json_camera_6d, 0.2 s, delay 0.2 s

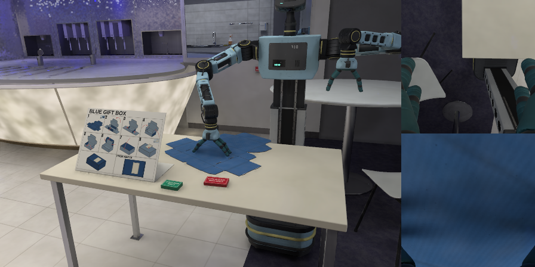R 57 102 1621, 4 95 31, 92 8 -38, 112, tips 18 -92 115, 19 90 116, -19 90 116, -19 -90 116. L 639 -204 1416, 4 95 32, -94 -8 35, 112, tips 19 66 131, 19 -66 131, -19 -66 131, -19 66 131. Base. Camera 612, -4 -95 -32
{"right": {"position": [0.057, 0.102, 1.621], "rotation": [0.385, -0.299, 0.873, 0.922, 0.083, -0.378], "gripper": 0.112, "thumb": [0.018, -0.092, 0.115], "index": [0.019, 0.090, 0.116], "middle": [-0.019, 0.090, 0.116], "ring": [-0.019, -0.090, 0.116]}, "left": {"position": [0.639, -0.204, 1.416], "rotation": [-0.352, 0.311, -0.883, -0.935, -0.079, 0.345], "gripper": 0.112, "thumb": [0.019, 0.066, 0.131], "index": [0.019, -0.066, 0.131], "middle": [-0.019, -0.066, 0.131], "ring": [-0.019, 0.066, 0.131]}, "base": [0.000, 0.000, 0.000]}

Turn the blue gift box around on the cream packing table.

{"right": {"position": [0.096, 0.103, 1.640], "rotation": [0.667, -0.258, 0.699, 0.744, 0.188, -0.641], "gripper": 0.112, "thumb": [0.019, -0.096, 0.111], "index": [0.019, 0.099, 0.108], "middle": [-0.019, 0.099, 0.108], "ring": [-0.019, -0.098, 0.109]}, "left": {"position": [0.638, -0.204, 1.415], "rotation": [-0.352, 0.311, -0.883, -0.935, -0.079, 0.345], "gripper": 0.112, "thumb": [0.019, 0.066, 0.131], "index": [0.019, -0.066, 0.131], "middle": [-0.019, -0.066, 0.131], "ring": [-0.019, 0.066, 0.131]}, "base": [0.000, 0.000, 0.000]}
